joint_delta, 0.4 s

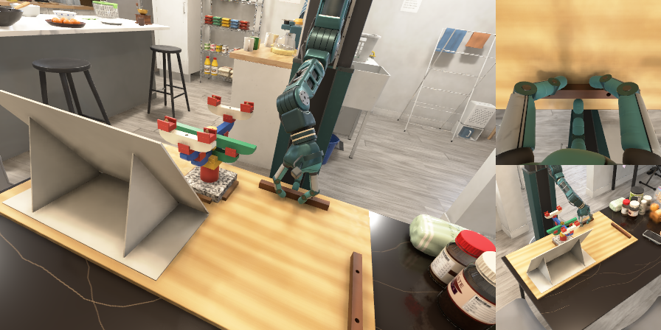R joints 4 5 67 42 -58 99, 420 37 33, 1 0 -100, -53 -85 0, 43, tips 0 -30 152, 25 15 152, -26 15 152. Torso joints 831. Base. Camera 977 51 444, -81 -23 -54, -34 93 12

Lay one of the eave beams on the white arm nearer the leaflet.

R501498499502502496493t500505500i495497500m504497500
